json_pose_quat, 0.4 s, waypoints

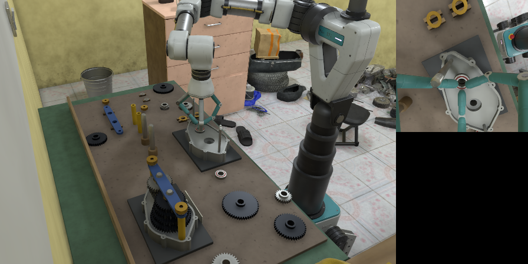R 506 -48 901, 0 0 -100, -65 76 0, 14, tips 0 -15 166, 11 7 166, -11 6 166. Base. Camera 870 830 1563, -31 -76 -57, -93 37 1
{"arm": {"position": [0.506, -0.048, 0.901], "rotation": [0.000, 0.345, -0.938, -0.001], "gripper": 0.014, "thumb": [0.000, -0.015, 0.166], "index": [0.011, 0.007, 0.166], "middle": [-0.011, 0.006, 0.166]}, "base": [0.000, 0.000, 0.000]}

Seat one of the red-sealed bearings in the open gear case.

{"arm": {"position": [0.507, -0.047, 0.884], "gripper": 0.018, "thumb": [0.000, -0.016, 0.168], "index": [0.013, 0.008, 0.167], "middle": [-0.013, 0.007, 0.167]}}
